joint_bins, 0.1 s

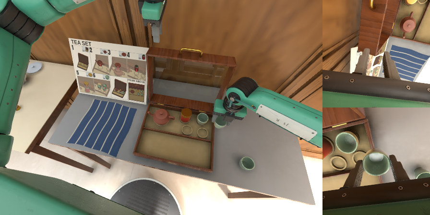R joints 92 51 -104 109 -93 78 -126, 548 -250 917, -1 0 -100, 7 -100 0, 53. L joints 107 21 -83 83 96 -102 -20, 637 62 1208, 15 2 -99, -98 -11 -15, 28. Torso joints 641. Base. Camera 193 -109 1507, 49 19 -85, 32 -95 -2

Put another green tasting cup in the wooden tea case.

128 119 128 131 127 128 139 112 128 128 128 128 128 128 128 65 127 128 128 128
